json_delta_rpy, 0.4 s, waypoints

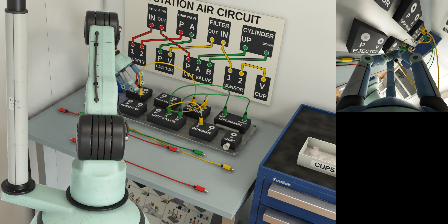R 543 107 107, -7 -69 -72, -6 -72 69, 2, tips 0 -5 142, 11 1 144, -11 2 144. Base. Camera -994 -445 934, 84 24 -49, 30 -95 6

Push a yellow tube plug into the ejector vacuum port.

{"arm": {"position": {"x": 1.0, "y": 0.6, "z": -18.4}, "rotation": {"roll": -0.1, "pitch": -0.6, "yaw": -0.1}, "grip": 0.09, "thumb": {"thumb_x": 0.0, "thumb_y": 13.5, "thumb_z": -9.2}, "index": {"index_x": -26.8, "index_y": -9.8, "index_z": -19.5}, "middle": {"middle_x": 25.9, "middle_y": -9.8, "middle_z": -18.5}}, "base": {"forward": 0.5, "left": 0.2, "turn_left": 0.0}}
